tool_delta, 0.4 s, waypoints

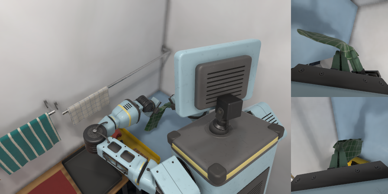R 155 854 801, -57 68 46, 53 73 -42, 2. L 95 849 759, 42 76 49, 57 -64 52, 2. Base. Camera 1099, 2 70 72, 100 -2 0

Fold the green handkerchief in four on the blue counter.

R502499499500500501501 L501498500501500500501
